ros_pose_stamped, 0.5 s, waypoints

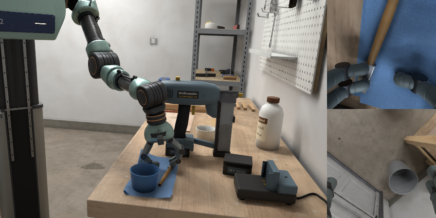R 657 -238 254, 0 0 -100, 0 100 0, 126, tips 0 -75 146, 12 74 147, -12 74 147. L 609 287 8, 9 18 -98, -57 -80 -20, 30, tips 0 24 130, 12 -24 131, -12 -22 130. Camera 1264 -231 397, -77 59 -24, 60 80 4
right_pose: {position: {x: 0.6568, y: -0.2378, z: 0.2541}, orientation: {x: 0.000, y: -1.000, z: 0.001, w: 0.001}}
right_gripper: {position: 0.1261}
right_thumb: {thumb_x: 0.0000, thumb_y: -0.0749, thumb_z: 0.1456}
right_index: {index_x: 0.0115, index_y: 0.0736, index_z: 0.1467}
right_middle: {middle_x: -0.0115, middle_y: 0.0736, middle_z: 0.1467}
left_pose: {position: {x: 0.6092, y: 0.2866, z: 0.0076}, orientation: {x: -0.948, y: 0.300, z: -0.016, w: 0.101}}
left_gripper: {position: 0.0302}
left_thumb: {thumb_x: 0.0000, thumb_y: 0.0241, thumb_z: 0.1295}
left_index: {index_x: 0.0115, index_y: -0.0238, index_z: 0.1309}
left_middle: {middle_x: -0.0115, middle_y: -0.0225, middle_z: 0.1304}

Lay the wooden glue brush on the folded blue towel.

right_pose: {position: {x: 0.6568, y: -0.2379, z: 0.2539}, orientation: {x: 0.000, y: -1.000, z: 0.001, w: 0.001}}
left_pose: {position: {x: 0.6048, y: 0.2865, z: 0.0434}, orientation: {x: -0.949, y: 0.296, z: -0.012, w: 0.104}}
left_thumb: {thumb_x: 0.0000, thumb_y: 0.0237, thumb_z: 0.1295}
left_index: {index_x: 0.0115, index_y: -0.0235, index_z: 0.1311}
left_middle: {middle_x: -0.0115, middle_y: -0.0227, middle_z: 0.1303}
